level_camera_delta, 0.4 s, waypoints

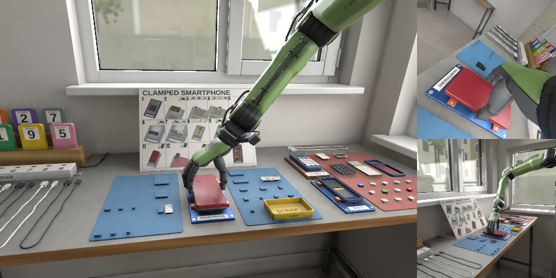R 1 342 593, 0 100 0, -98 0 -20, 76, tips 15 1 125, 21 92 125, 4 92 125, -13 91 121. Base. Camera 375, 1 32 95, 100 -2 0

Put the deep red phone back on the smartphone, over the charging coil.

R500500500500500500505t500497500i500503500m500503500r500503500 B500500500
